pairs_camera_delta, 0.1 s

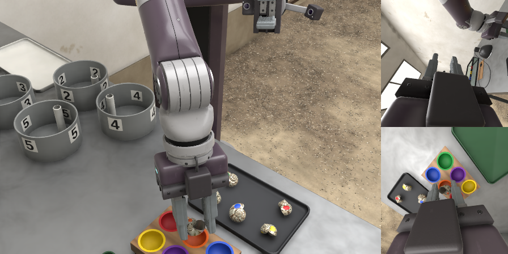R 8 147 630, 7 90 43, -96 18 -21, 32. L 123 -188 682, -20 36 -91, 2 93 37, 33. Camera 571, 0 -77 -63

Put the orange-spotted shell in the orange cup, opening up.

R: position x=+0 y=+12 z=+9 grip=-5 | L: position x=+0 y=+0 z=+0
